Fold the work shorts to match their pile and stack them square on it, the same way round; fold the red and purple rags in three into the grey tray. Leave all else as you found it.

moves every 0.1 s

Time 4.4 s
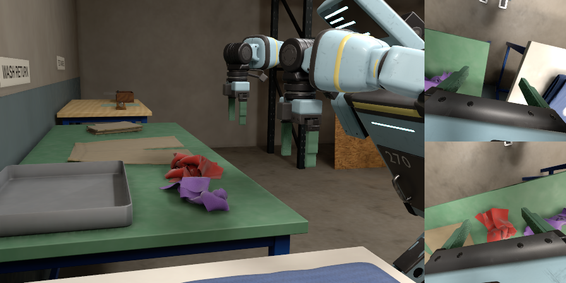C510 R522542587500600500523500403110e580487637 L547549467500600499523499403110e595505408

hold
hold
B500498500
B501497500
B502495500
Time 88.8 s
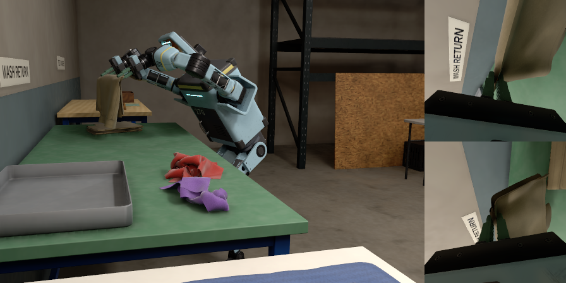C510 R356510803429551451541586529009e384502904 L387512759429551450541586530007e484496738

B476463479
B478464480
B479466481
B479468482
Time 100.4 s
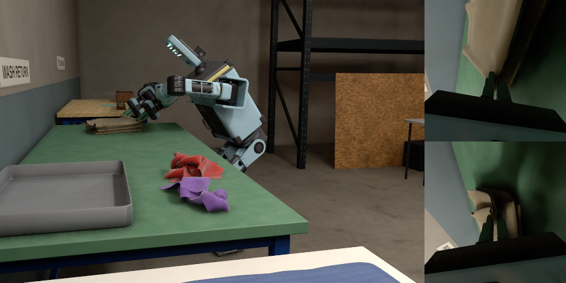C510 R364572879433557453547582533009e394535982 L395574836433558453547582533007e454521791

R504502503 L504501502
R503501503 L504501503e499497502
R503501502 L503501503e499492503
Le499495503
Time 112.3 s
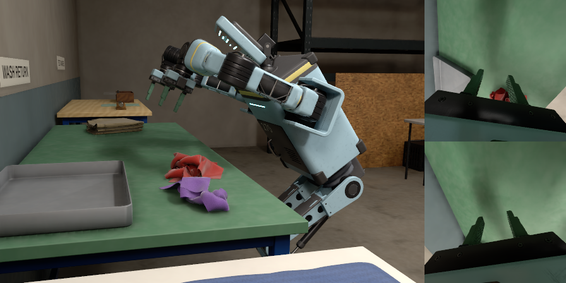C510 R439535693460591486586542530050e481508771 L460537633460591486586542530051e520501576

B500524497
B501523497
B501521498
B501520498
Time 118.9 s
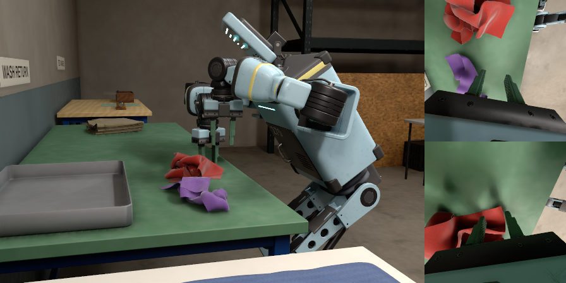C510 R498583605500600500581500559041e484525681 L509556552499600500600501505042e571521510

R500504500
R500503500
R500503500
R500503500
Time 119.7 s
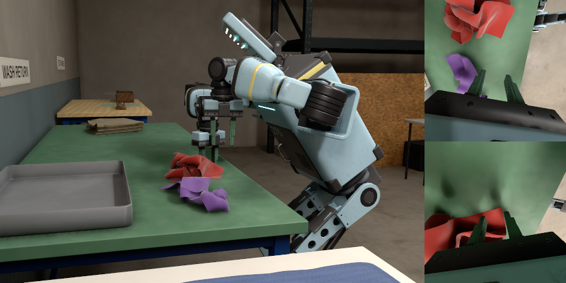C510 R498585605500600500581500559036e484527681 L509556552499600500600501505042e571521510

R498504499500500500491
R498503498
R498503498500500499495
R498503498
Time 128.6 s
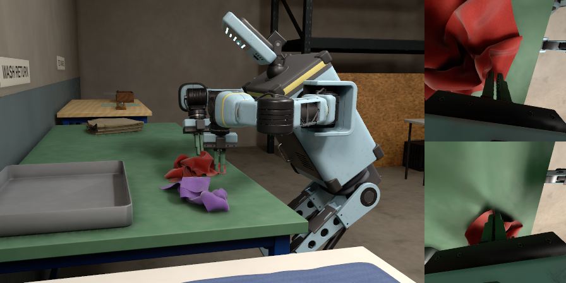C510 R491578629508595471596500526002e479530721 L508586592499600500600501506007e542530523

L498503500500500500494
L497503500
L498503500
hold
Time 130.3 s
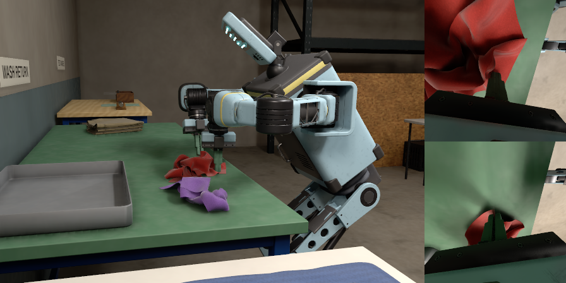C510 R490578629508595471596500526002e479531721 L507585592500600500600500506000e542530523

L505497502500501500500
L508498502
L509500502
L506502501
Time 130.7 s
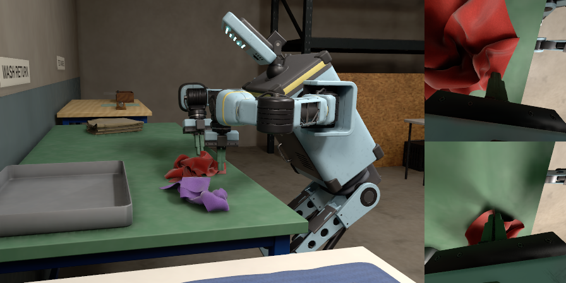C510 R490578629508595471596500526002e479530721 L509584592500600500600500505000e543529522

L502504501
L500504500
L500502500
hold
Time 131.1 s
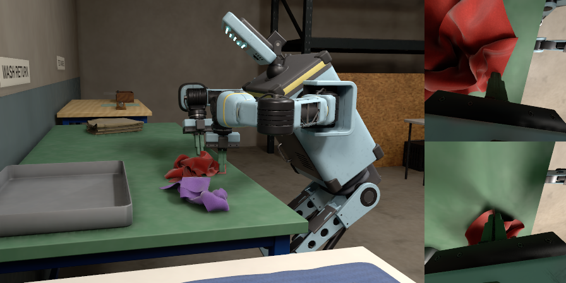C510 R490578629508595471596500526002e479530721 L510586592500600500600500505000e543530522

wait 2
L500501500
hold
L500502500
L500502500
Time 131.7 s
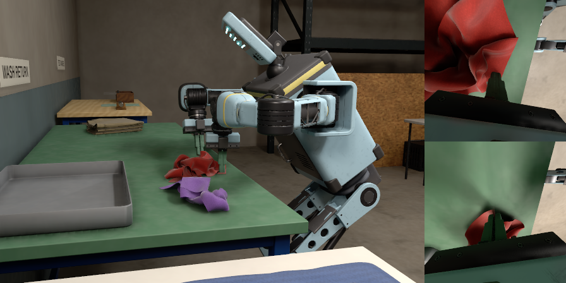C510 R490578629508595471596500526002e479530721 L510586592500600500600500505000e543530522

L500502500
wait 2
L502502500
L504501500
L505501500
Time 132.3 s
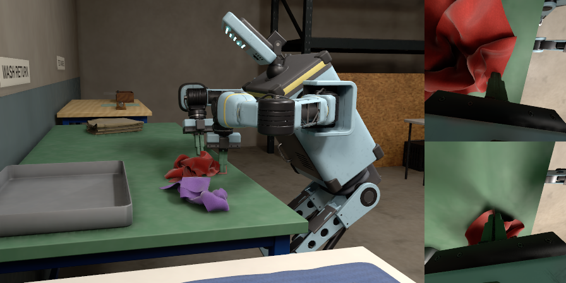C510 R490578629508595471596500526002e479530721 L511586593500600500600500505000e543530522

L505502500
L506502500
L506501500
L506501500500500499500
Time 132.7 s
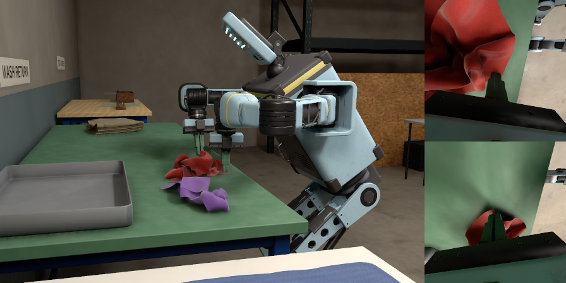C510 R490578629508595471596500526002e479530721 L513586593500600500600500505000e544530522

L505501500
L505501500
L506502500
L506501501
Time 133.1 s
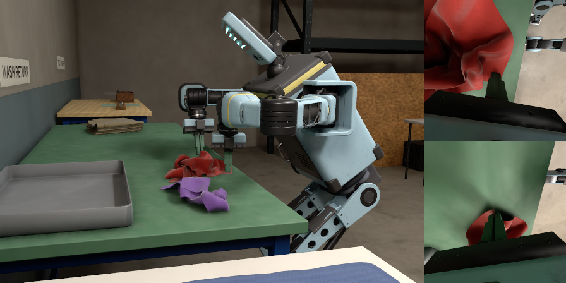C510 R490578629508595471596500526002e479530721 L515586593500600501600500505000e545531521

L506501501
L504501500
hold
L501502500
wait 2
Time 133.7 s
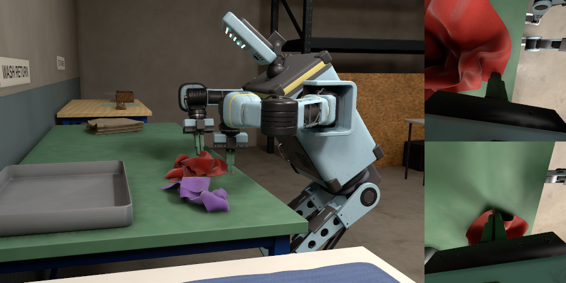C510 R490578629508595471596500526002e479530721 L517586593500600501600500505000e545531521

L501498500
L501495500500500500510
L500495501500500501509
L499496502500500500521
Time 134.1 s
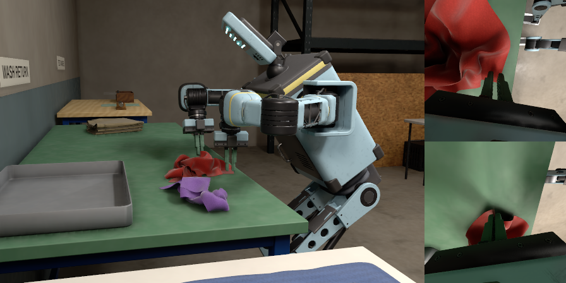C510 R490578629508595471596500526002e479530721 L517584593500600500600500505008e545530521

L499498502
L499499502500500500520
L499500501
L499501501
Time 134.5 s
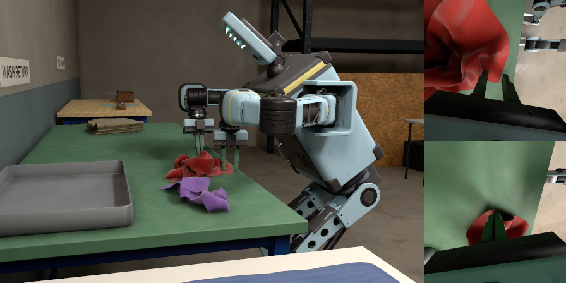C510 R490578629508595471596500526002e479530721 L517584594500600500600500505030e544530521

L500502500
L500503500
hold
L500501500
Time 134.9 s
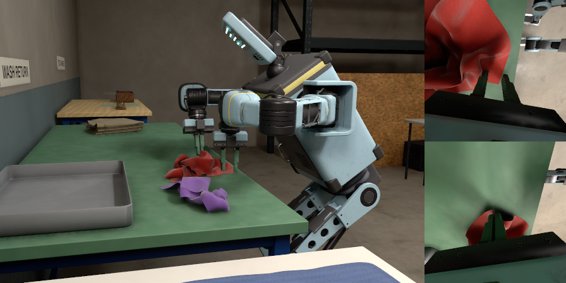C510 R490578629508595471596500526002e479530721 L517585594500600500600500505030e544530522

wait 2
L500501500
L500502500
L500503500
L500503500
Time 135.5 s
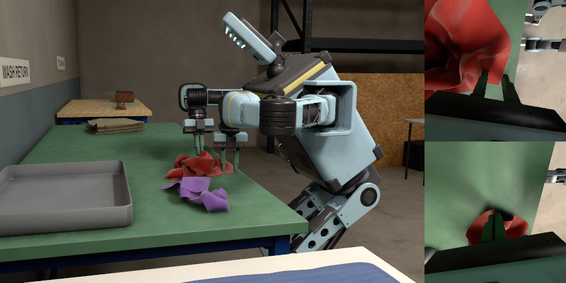C510 R490578629508595471596500526002e479530721 L517586594500600500600500505030e544531522

L500503500
L500503500
hold
hold
L499503500500500500494
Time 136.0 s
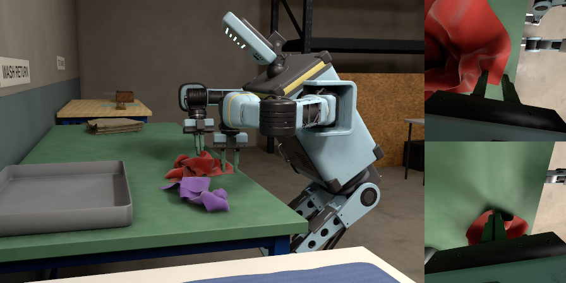C510 R491578629508595471596500526002e479530721 L517586594500600500600500505030e544531522

L498503500
L497503500500500500490
L497503499
L497503499500500499494
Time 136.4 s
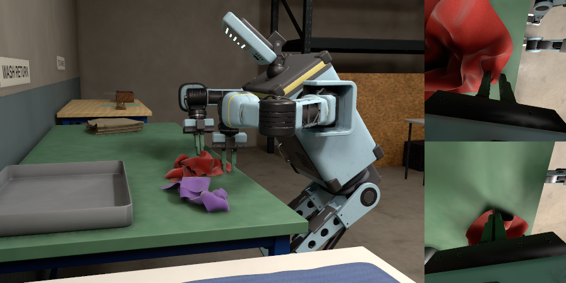C510 R491578629508595471596500526002e479531721 L515586594500600500600500505013e544531522

L497503499
L497503500500500500496
L497503500
L497503500500500500495
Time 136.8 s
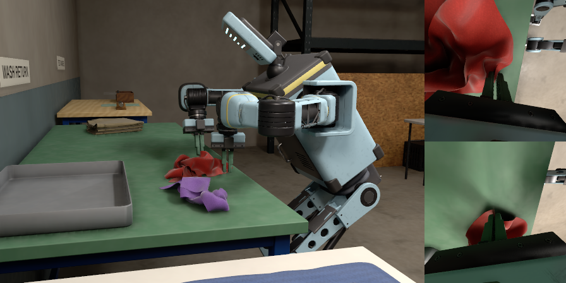C510 R491577629508595471596500526002e479530721 L514586594500600500600500505003e543531522

L497503499
L498503499
hold
hold
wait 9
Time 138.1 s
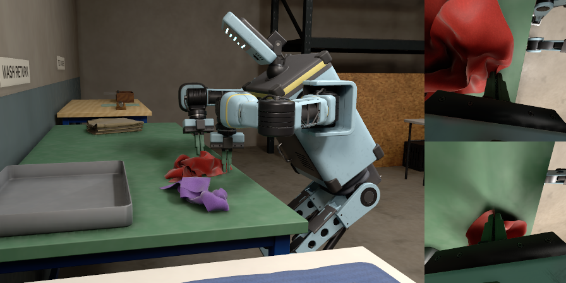C510 R491577629508595471596500526002e479530721 L514586594500600500600500505003e543531522

R498495503501500501500 L497494499499498501500
R497489507503500503500 L495484499499496502500
R497483510504500504500 L493475499500495503500
R497480511505501504500 L493471499500495503500
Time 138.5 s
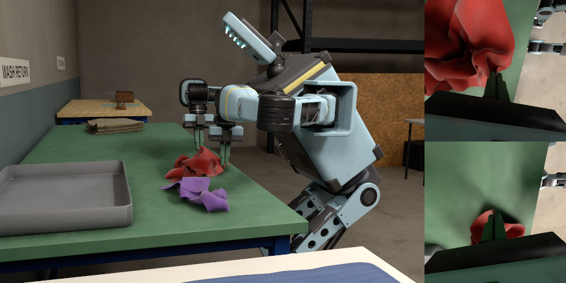C510 R489572632504597475596503526002e479527722 L511578593497600500599503511003e543528522

R495478511504501506500 L491469498499495504500
R494477510503501507500 L490470499499496506500
R493476509502501510500e503477503 L488470499498497509500
R492474508501502512500e502486502 L485469499497498511500e499480503
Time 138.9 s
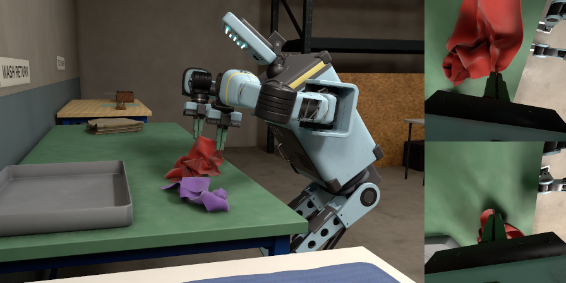C510 R487562636491597479596514525002e480519723 L507565593486599497598514516003e543522523

R490471507501502513500e505476503 L482468500497498512500e498479504
R488471507501502513500e507469504 L480467500498497513500
R487469506501502514500e507472503 L479468500498497513500
R486469506500502514500 L479468500497498513500
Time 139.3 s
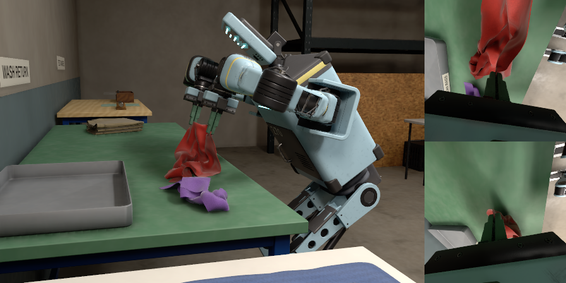C510 R482549639472594480592533522002e482508724 L498551593468595493593533519003e542514525

R484469506500502514500 L478468501497498513500
R484471506500502514500 L477469501498497513500
R483472506500502513500 L477471502498498513500
R482472507500502513500 L478472502497499513500
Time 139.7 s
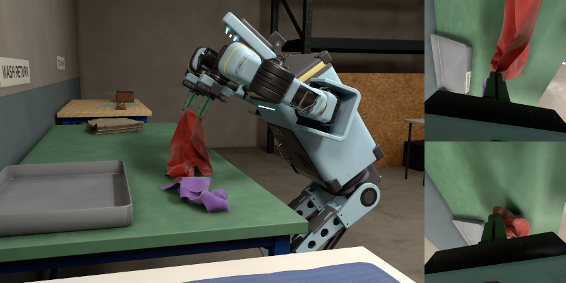C510 R475537641453586481584550520002e484501726 L488538593451587488584550520003e540508528

R480472508499502513500 L477472503497499512500
R479472508499502512500e507487510 L475472505497500512500e496486510
R476472509499502512500e507489511 L473471506497500512500
R475472508498501512500e506492511 L473471506498500512500
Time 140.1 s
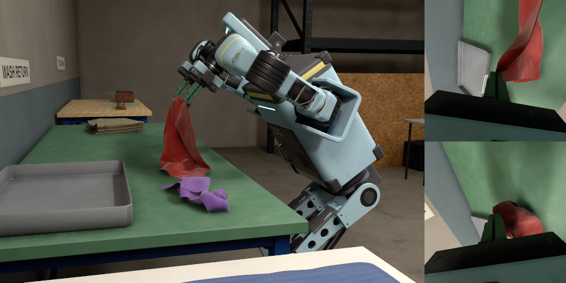C510 R467526645440578481576563517002e487496730 L479528595439578485575563518003e538502533

R474473508498501512500 L473473507498500512500
R475474508499501512500 L474475507497500512500
R477477507499501513500 L476477507497500512500
R479479507498501513500 L478480506497500512500
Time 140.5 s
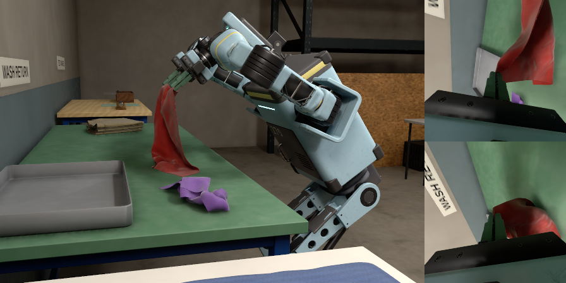C510 R456515648427565481564576515002e489494734 L467517598426565482564576515003e535498538

R482483505498501512500 L482484505497500512500
R486488504498501511500 L487488504498500511500
R493494502499501507500 L493493502499500507500
R498498500
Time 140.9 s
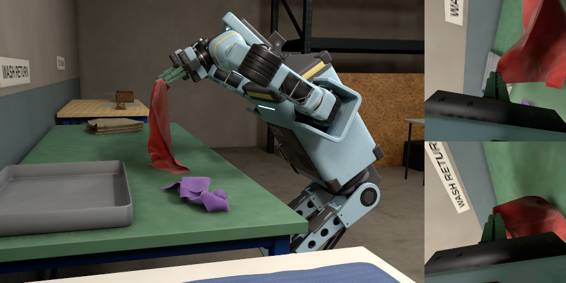C510 R450510650418553481552585512002e490494736 L461511600418553480552585513003e534497540

hold
hold
hold
hold
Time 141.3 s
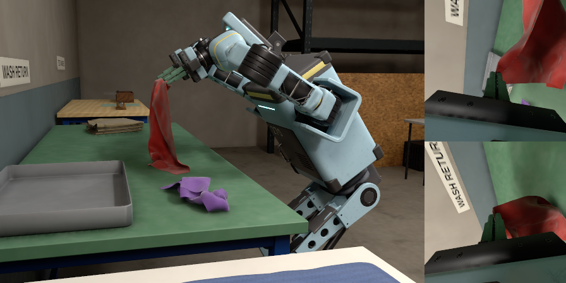C510 R450509650418553481552585512002e490494736 L462511600418553480552585513003e534497540

L500501500
hold
hold
hold
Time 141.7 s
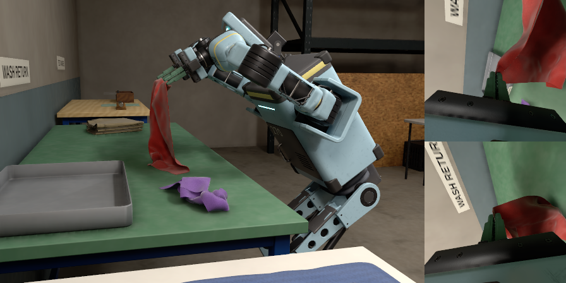C510 R450510650418553481552585512002e490494736 L462512600418553480552585513003e534497540

hold
hold
R497492501499500503500 L498492498499500503500
R494483501498500506500e498505500 L495483497498500506500
R492476501498500508500e498504499 L493476496498500507500
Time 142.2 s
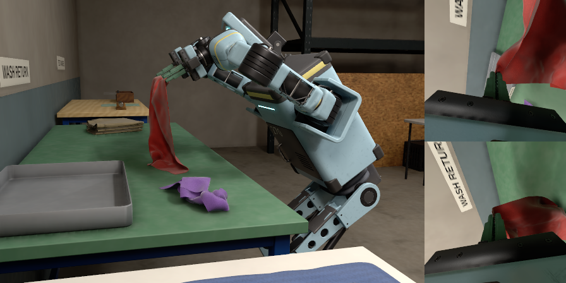C510 R449506650416550480548587511002e490495736 L461508599416549480548587511003e534497540

R490475500499500508500e500499499 L492473495498500507500
R488471500499500508500e503493499 L491470494498501508500
R488470500498500507500e500498498 L490470494498501508500
R488471500498500507500e497503496 L489471494498500507500
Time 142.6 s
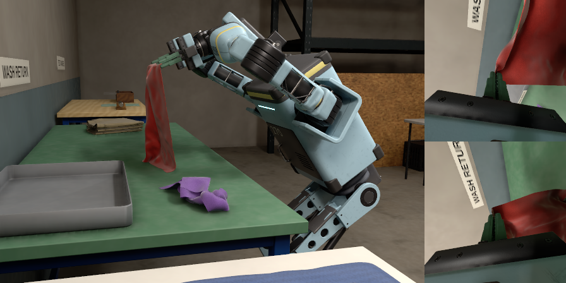C510 R445496650411541479540591510002e490494735 L457497597411541479540591509003e536494540

R487473500498500507500e498502496 L489472495499500507500
R487473500499500507500 L488473495499500506500
R487473499499500506500 L488473494499500505500e497498505
R486473499499500505500 L487472495499500505500e494501506
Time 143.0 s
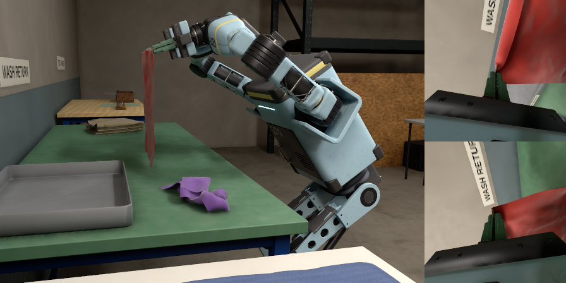C510 R439484650408532478531595508002e490493733 L452485595408532478531595507003e536491542

R484473499499500505500 L486473495499500505500e494501506
R484474499498500505500e498500492 L486475494499500505500
R486476499498500505500e496503490 L487477494499500505500
R489482499499500505500e497502492 L490481496498500505500
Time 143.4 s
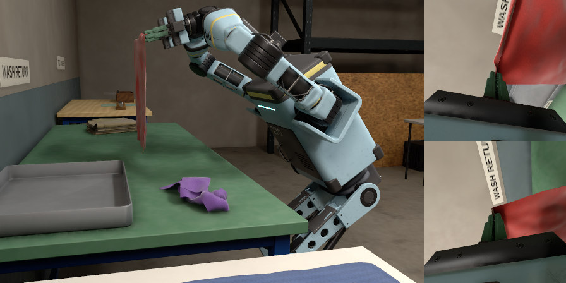C510 R432471649406525477524597506002e489493730 L445473592406525478524597506003e534491544

R492486499499500505500e499500496 L492485497499500505500
R495492500e499501498 L496492498499500503500
R498497500 L499497499
hold
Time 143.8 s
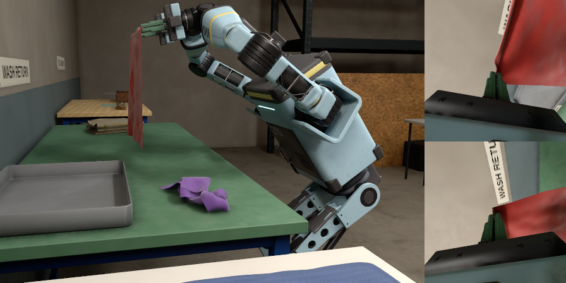C510 R430468649405520477520598505002e489493729 L443469592405520478520598504003e534490545

hold
hold
hold
hold
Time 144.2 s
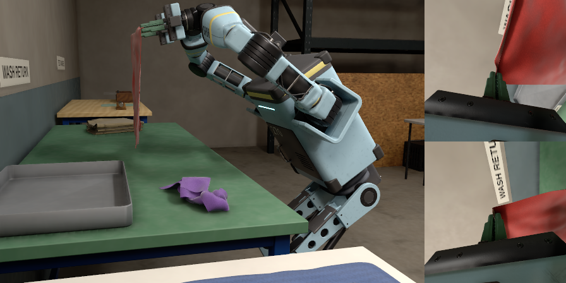C510 R430468649405520477520598505002e489493729 L443469592405520478520598504003e534490545

hold
hold
hold
hold
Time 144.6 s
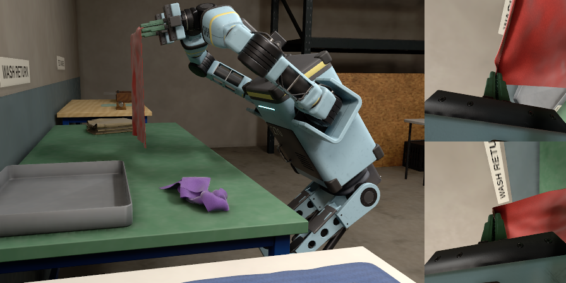C510 R430468649405520477520598505002e489493729 L443469592405520478520598504003e534490545

hold
hold
hold
hold
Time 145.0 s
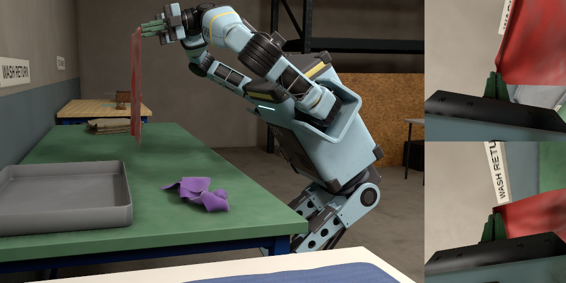C510 R430468649405520477520598505002e489493729 L443469592405520478520598504003e534490545

hold
hold
hold
hold
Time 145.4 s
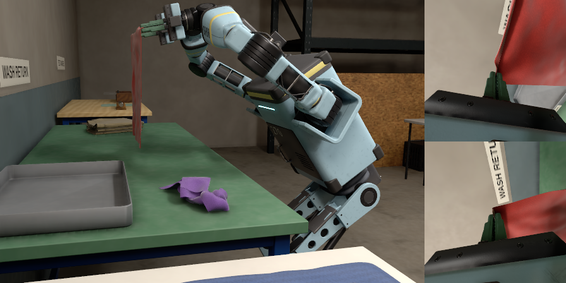C510 R430468649405520477520598505002e489493729 L443469592405520478520598504003e534490545

hold
hold
hold
hold
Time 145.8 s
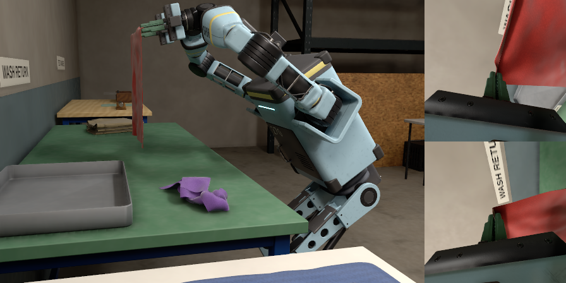C510 R430468649405520477520598505002e489493729 L443469592405520478520598504003e534490545

hold
hold
hold
hold
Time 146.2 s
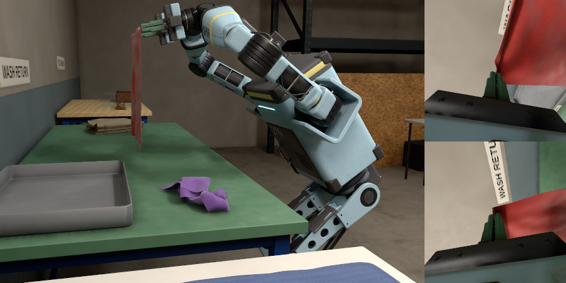C510 R430468649405520477520598505002e489493729 L443469592405520478520598504003e534490545

hold
hold
hold
hold
hold
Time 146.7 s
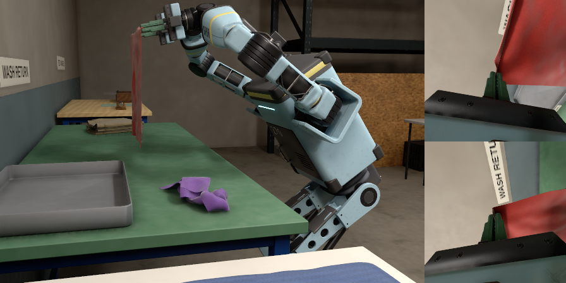C510 R430468649405520477520598505002e489493729 L443469592405520478520598504003e534490545

hold
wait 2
B501499500
B508494500
B519486499
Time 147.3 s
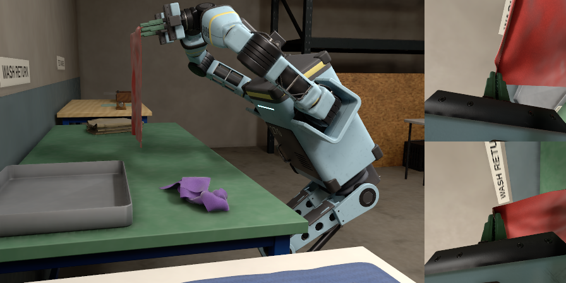C510 R429467649405520477520598505002e487493729 L443469592405520478520598504003e533490546

B529478498
B535472498
B536471498
B533474498
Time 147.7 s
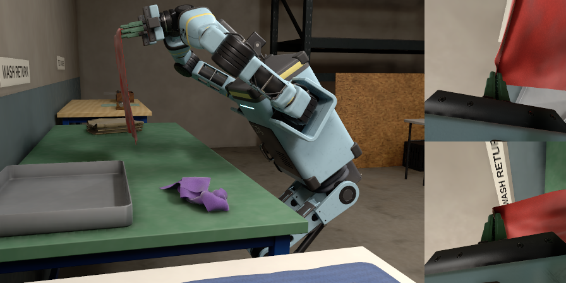C510 R412468658405521478520598505002e472493737 L425469600405521478520598504003e516490553

B526480498
B515488499
hold
hold
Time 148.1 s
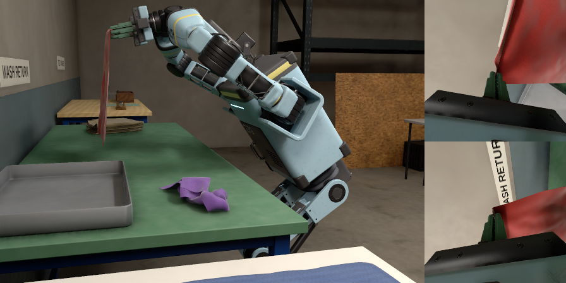C510 R403468662405521478520598504002e463493742 L416469605405521479520598504003e507490558

hold
hold
hold
hold
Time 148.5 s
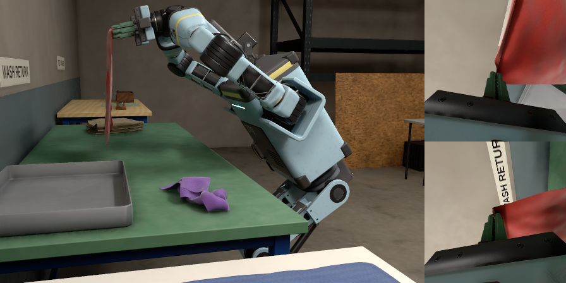C510 R404468662405520478520598505002e464493741 L417469605404521479520598504003e507490557

hold
hold
hold
hold
